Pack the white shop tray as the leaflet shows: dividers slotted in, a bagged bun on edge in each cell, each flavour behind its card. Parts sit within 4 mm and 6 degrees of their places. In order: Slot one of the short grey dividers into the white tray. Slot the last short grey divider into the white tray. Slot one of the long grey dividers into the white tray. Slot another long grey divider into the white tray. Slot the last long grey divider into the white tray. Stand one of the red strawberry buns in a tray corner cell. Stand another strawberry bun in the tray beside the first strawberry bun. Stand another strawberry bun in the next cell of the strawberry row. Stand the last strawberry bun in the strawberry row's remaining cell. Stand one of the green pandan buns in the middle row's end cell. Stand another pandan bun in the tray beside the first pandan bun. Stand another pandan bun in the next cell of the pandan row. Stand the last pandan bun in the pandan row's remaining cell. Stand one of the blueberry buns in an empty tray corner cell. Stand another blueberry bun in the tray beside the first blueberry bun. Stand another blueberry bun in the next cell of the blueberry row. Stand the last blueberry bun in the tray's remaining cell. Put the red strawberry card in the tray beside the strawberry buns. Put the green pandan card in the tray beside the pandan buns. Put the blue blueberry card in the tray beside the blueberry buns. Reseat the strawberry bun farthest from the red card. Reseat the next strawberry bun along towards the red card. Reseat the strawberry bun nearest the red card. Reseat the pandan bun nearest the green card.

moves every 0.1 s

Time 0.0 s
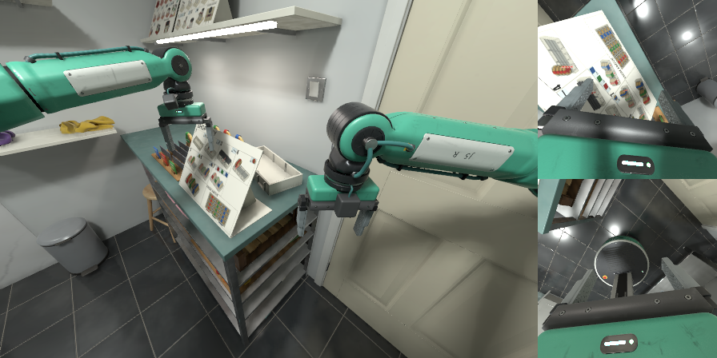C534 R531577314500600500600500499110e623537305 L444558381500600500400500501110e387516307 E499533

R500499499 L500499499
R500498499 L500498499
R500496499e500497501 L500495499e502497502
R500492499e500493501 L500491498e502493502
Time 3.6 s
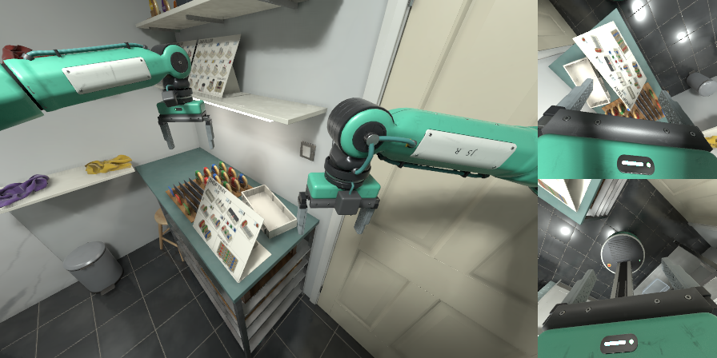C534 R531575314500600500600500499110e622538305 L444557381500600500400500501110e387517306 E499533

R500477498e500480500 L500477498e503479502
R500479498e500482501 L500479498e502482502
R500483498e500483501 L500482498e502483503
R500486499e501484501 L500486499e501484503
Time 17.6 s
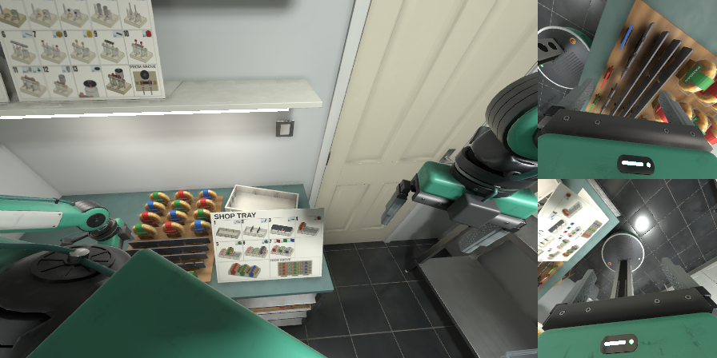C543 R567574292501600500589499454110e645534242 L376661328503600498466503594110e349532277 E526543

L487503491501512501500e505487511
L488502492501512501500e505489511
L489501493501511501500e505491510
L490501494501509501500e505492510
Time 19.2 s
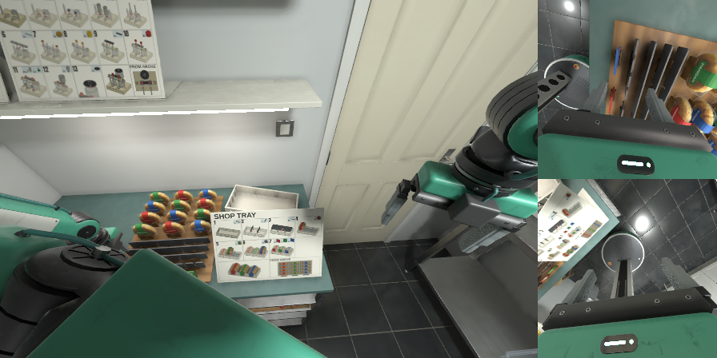C543 R567574292501600500589499454110e645534242 L367669325501600500495500600057e353529288 E526543

L501519503500501500469
L502513502
L502506500
hold
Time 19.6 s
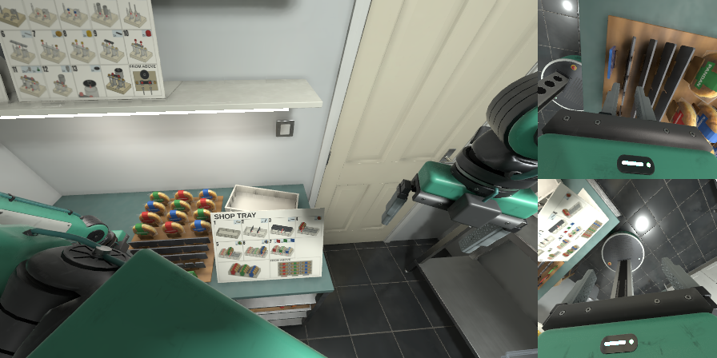C543 R567574292501600500589499454110e645534242 L368676326501600500496500600026e353535292 E526543

hold
hold
L500510500501500500495
L499523500501499500490
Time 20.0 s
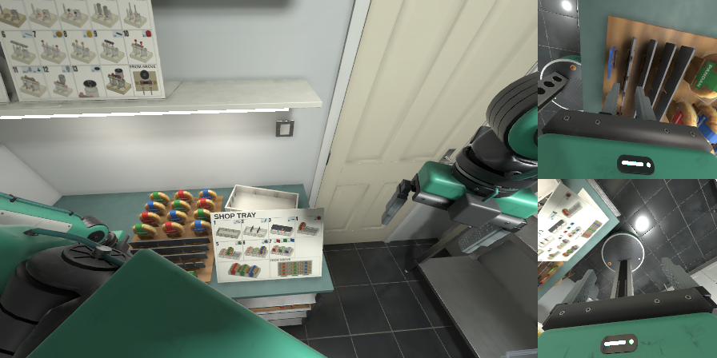C543 R567574292501600500589499454110e645534242 L368677327501600501496499600023e352536293 E526543

L500529500
L500529500500500501497
L500525499
L500519498
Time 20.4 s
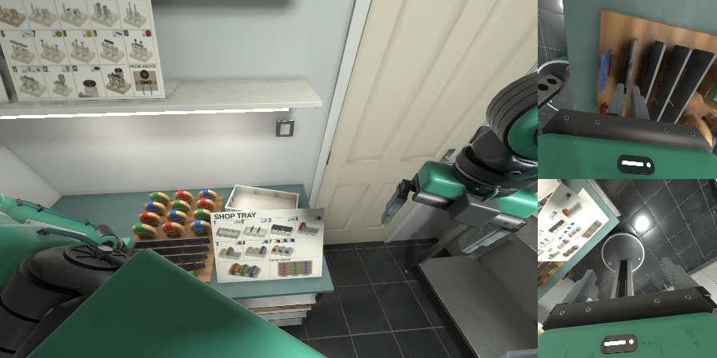C543 R567574292501600500589499454110e645534242 L368690327500600501495499600013e353547300 E526543

L500510498
hold
hold
L501498499501500500487
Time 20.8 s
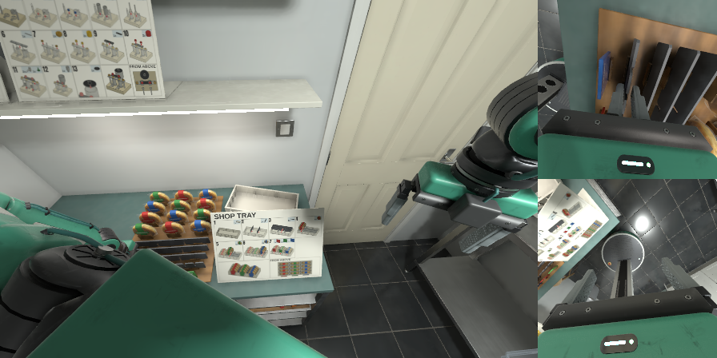C543 R567574292501600500589499454110e645534242 L367693327500600501495499600013e353549301 E526543

hold
hold
L500499499500500500500
L500497499
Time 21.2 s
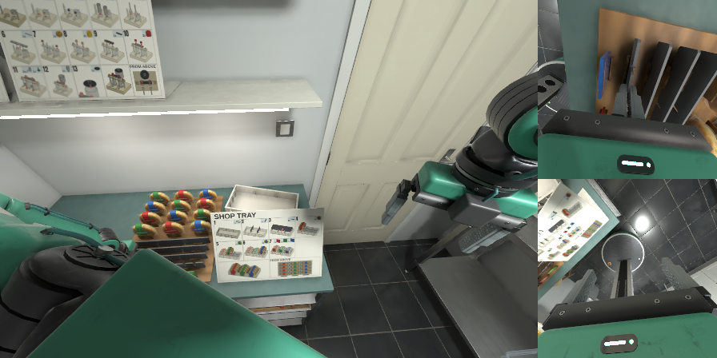C543 R567574292501600500589499454110e645534242 L368693327500600501495499600003e353549301 E526543

L500489499
L501479500
L507471504501498500500e497482484
L513467509500496500500e497481483
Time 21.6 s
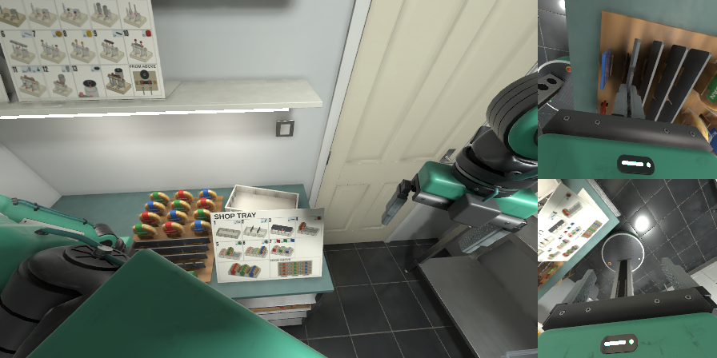C543 R567574292501600500589499454110e645534242 L369685328500600501494499600003e352543297 E526543

L524469517500493500500
L532473523500491500500
L538478529500489500500
L539482531500488499500
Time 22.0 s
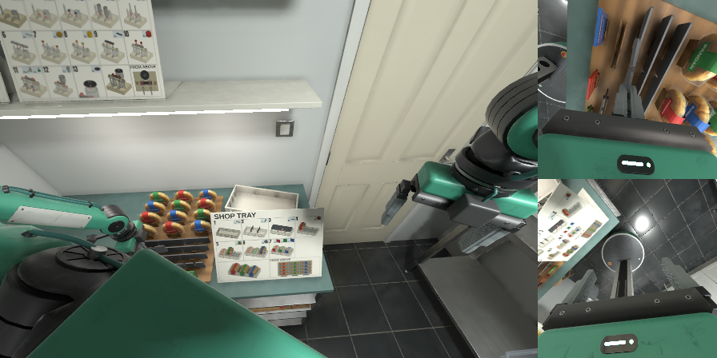C543 R567574292501600500589499454110e645534242 L381674338500600501481499598003e352540295 E526543

L540485531500489499500
L541485531500489500500
L541486530500488500500
L541486530500488500500
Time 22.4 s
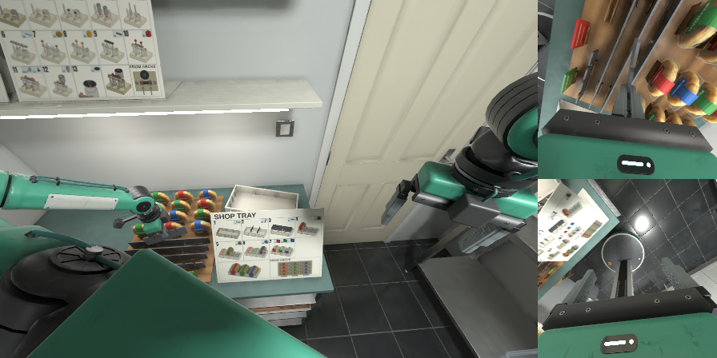C543 R567574292501600500589499454110e645534242 L399667351500600501464499593003e353548300 E526543

L542488529500488500500
L543489529501488500500
L543490528501488500500
L544491528500488500500
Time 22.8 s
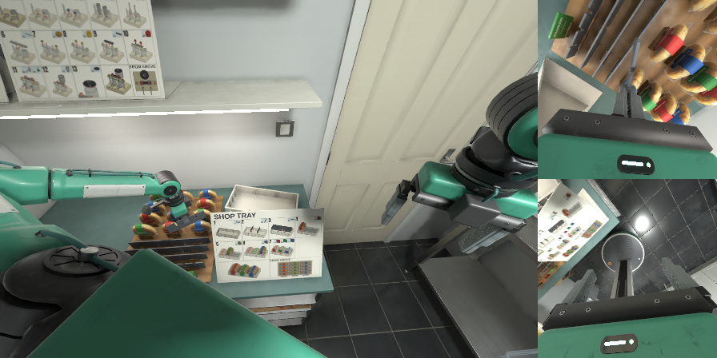C543 R567574292501600500589499454110e645534242 L418663364500600501447499585003e357560310 E526543

L546495526500488500500
L547498523500488500500
L547499522501488500500e527530532
L548500522501488500500e531528533
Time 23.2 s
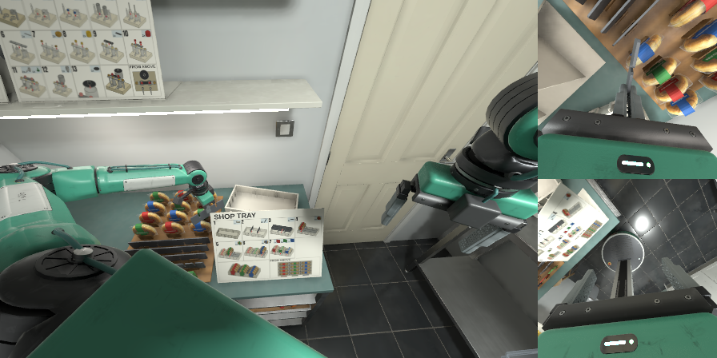C543 R567574292501600500589499454110e645534242 L438662374500600500432500574003e367574323 E526543

L548500521501488500500e534527532
L548501521500488500500e537526531
L548501522500488500500
L548502522501488500500
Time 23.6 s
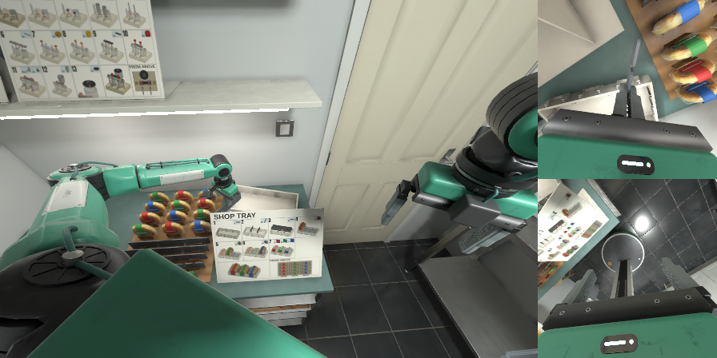C543 R567574291501600500589499454110e644534242 L459662384499600500420500560003e382585336 E526543

L548503521501488500500
L547503521500488500500
L547504521500488500500
L548505522501488500500
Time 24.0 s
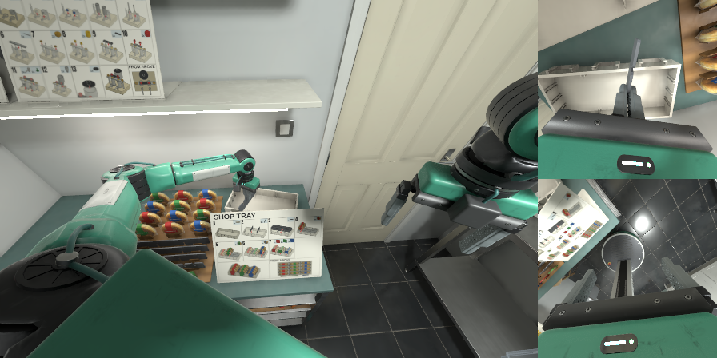C543 R566574291501600500589499454110e644534242 L480664394499600499410500544003e402594345 E526543

L547507521501488500500e551511518
L546509521501489500500
L543513520501489500500
L538516518501490500500
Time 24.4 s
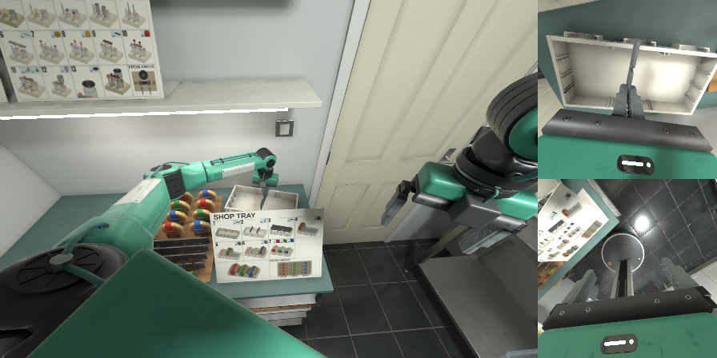C543 R566574291501600500589499454110e644534242 L500669403499600499404499528003e424599351 E526543

L526518512501493500500
L513516505
L504510501501499499500
hold
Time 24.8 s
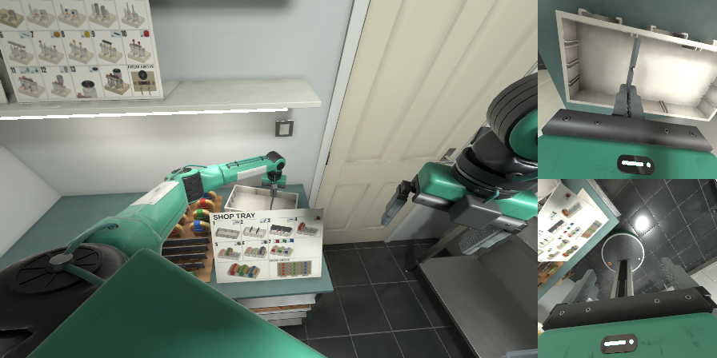C543 R566574291500600500589499454110e644534241 L508676406499600500402499521003e434602351 E526543

hold
hold
L501503496
L502507494501501500500
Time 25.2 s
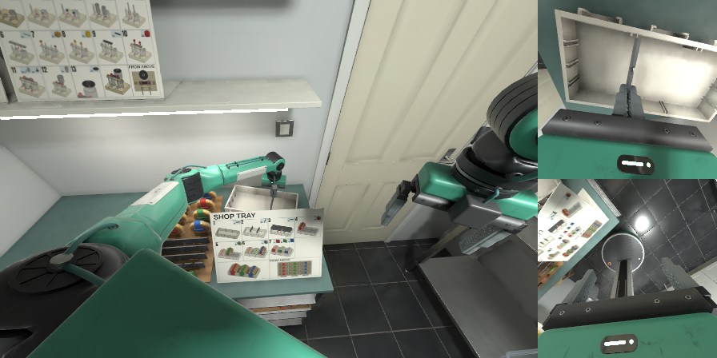C543 R566574291501600500589499454110e644534242 L508676406500600500402500521003e434602351 E526543

L501509495
L500509497
L499512498
L499514499
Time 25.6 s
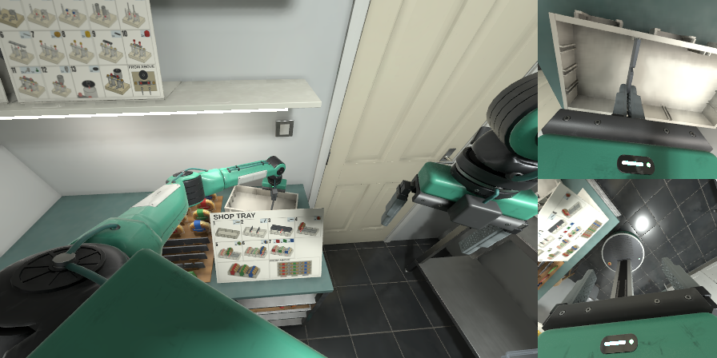C543 R566574291501600500589499454110e644534242 L509681405500600501402499522003e435605350 E526543

L499516499
L500517499
L500518499
L499516499e510504499
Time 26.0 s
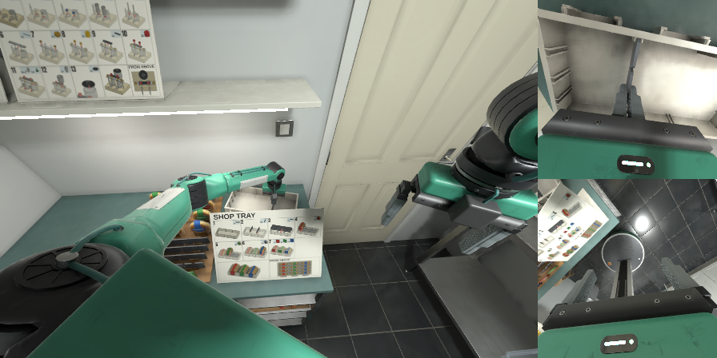C543 R566574291501600500589499454110e644534242 L509689405500600500402500522003e438608349 E526543

L499509499
hold
hold
hold
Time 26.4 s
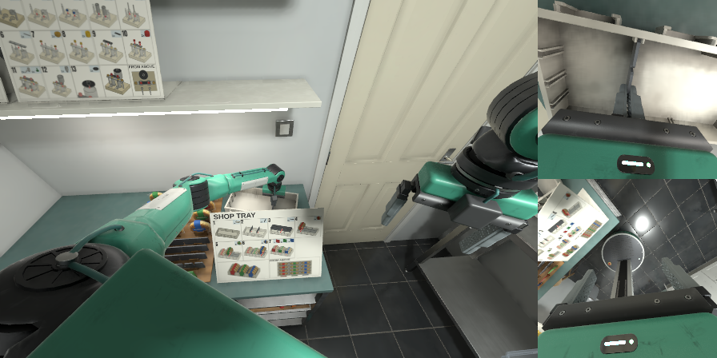C543 R566573291501600500589500454110e644534242 L509691405500600500402500522003e439608349 E526543

L499500499500500500513
hold
hold
L500499498
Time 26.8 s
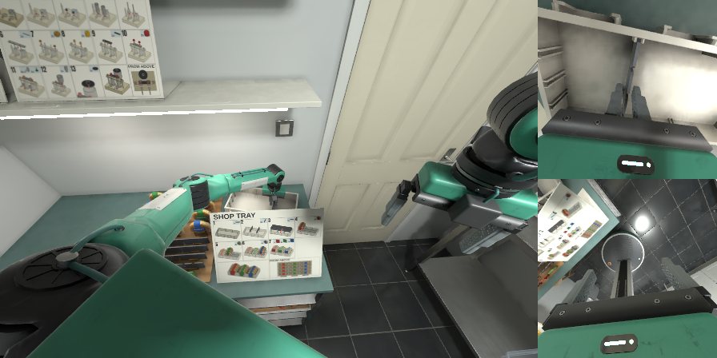C543 R566573291500600500589499454110e644534241 L509692405500600500402500522016e439608349 E526543

L500492498
L500481499
L496470497500501500500
L489463493500504500500
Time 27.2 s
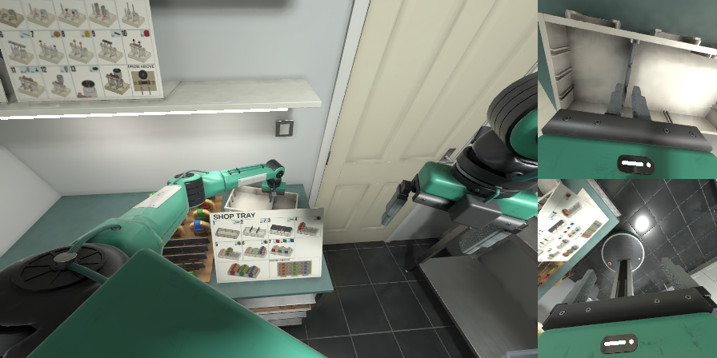C543 R566573291500600500589500454110e644534241 L507683404499600500403499523016e435606350 E526543

L479461488500507499500
L469464482500510499500
L461469478500513500500e453482495
L457473475499514501500e452480492
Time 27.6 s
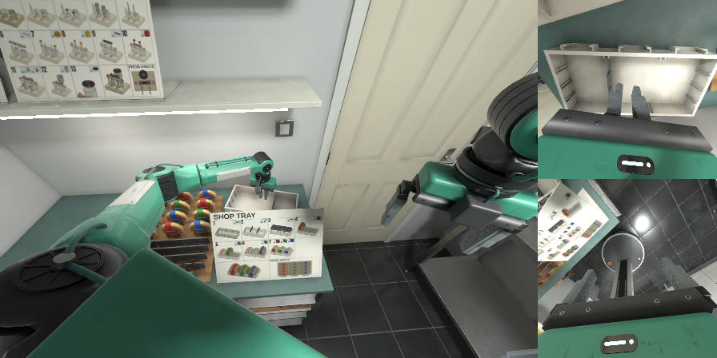C543 R566574291500600500589500454110e644534242 L493668397500600501408500539016e416598349 E526543

L455477474499515500500
L454480473499516500500
L454482473499516500503
L453483472499516500500
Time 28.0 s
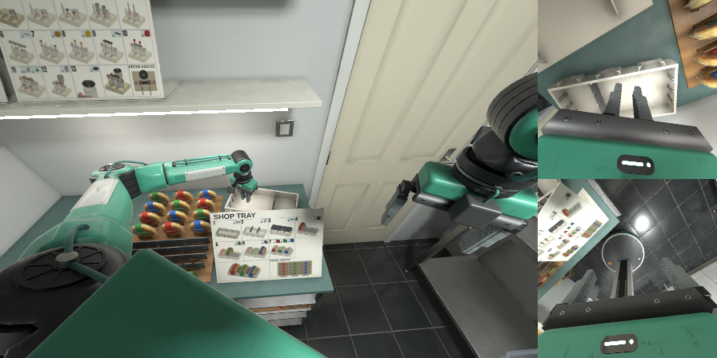C543 R566574291500600500589500454110e644534242 L473660386501600501420500560019e394590342 E526543

L453485472500516500500
L453486473500516500500
L452487472499516500504
L453488472499516501500
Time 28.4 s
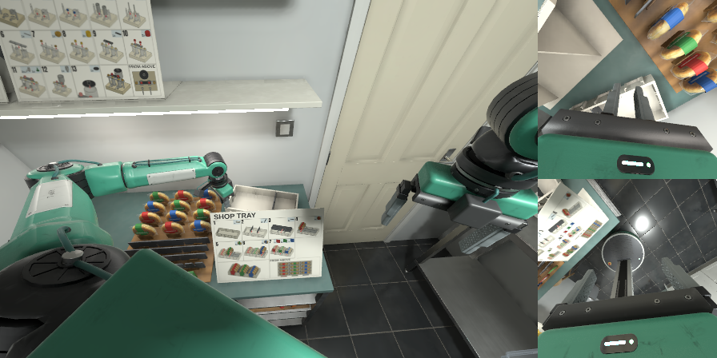C543 R567573291501600500589499454110e644534242 L452654375501600501436500577023e375579331 E526543

L453490471499516501500
L454492469499516500500
L458496465500516500500
L461501460500516500500
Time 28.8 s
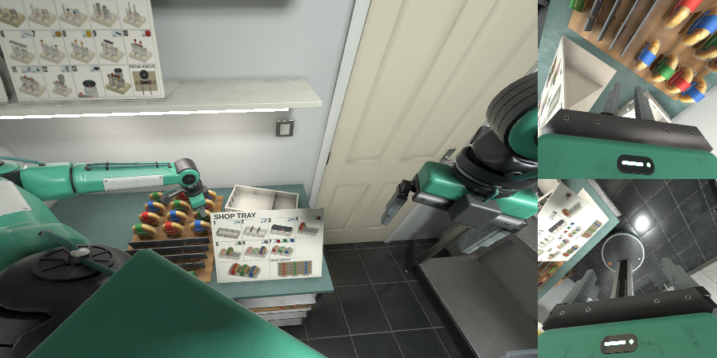C543 R567574292501600500589499454110e645534242 L433652362501600501457499590023e360565315 E526543

L466507457500516500503
L472512455500516500500
L477517453500516500500
L481521452499515500500e494485483
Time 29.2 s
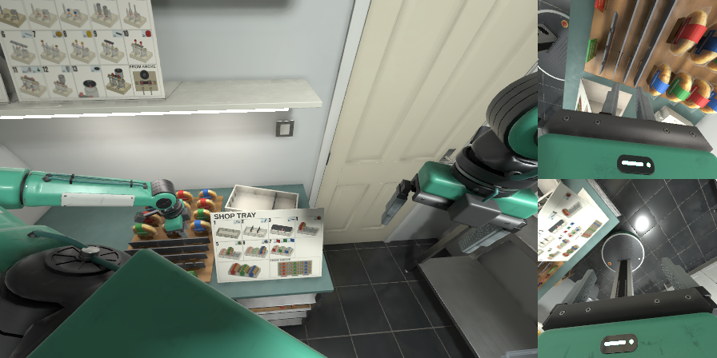C543 R567574292501600500589499454110e645534242 L420659343501600501480499598026e354552303 E526543

L484526456499513500500
L488531463500511500500
L491532472500508500500
L495527485500504500500
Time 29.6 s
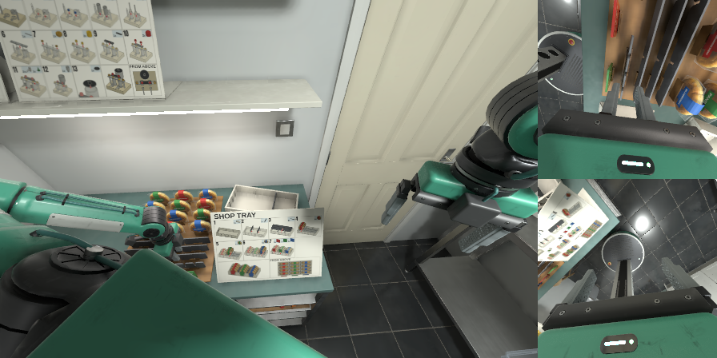C543 R567573292501600500589499454110e645534242 L415672329501600500495500600026e353551302 E526543

L498519494
hold
hold
hold
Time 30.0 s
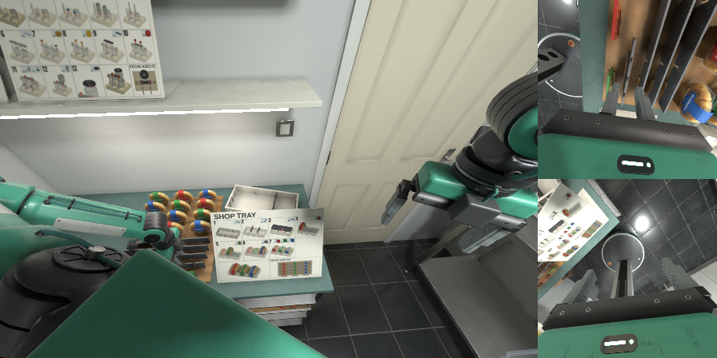C543 R567573292501600500589499454110e645534242 L415676328501600500495500600026e354553304 E526543

hold
L501511499500500501496
L501523500500500501491
L502528500
